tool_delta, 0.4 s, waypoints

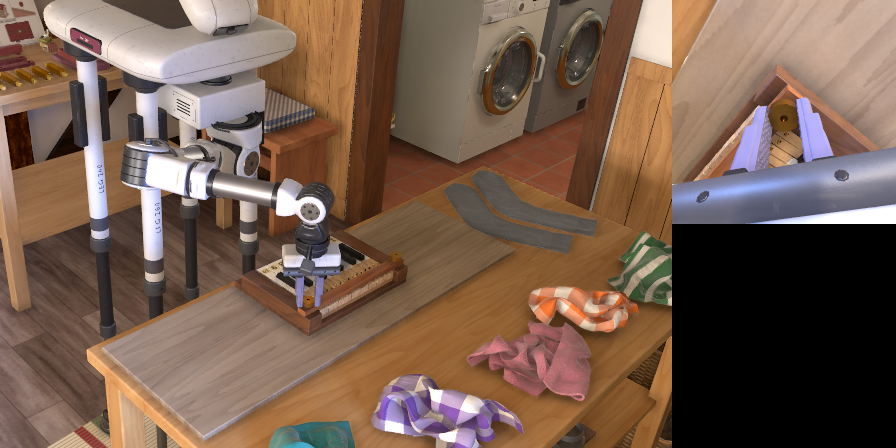R 10 958 1353, 0 100 0, -99 0 -15, 25. Base. Camera 1043, 3 50 87, 100 -7 0

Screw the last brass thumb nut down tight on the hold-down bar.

R500500501500500606494 B500500500
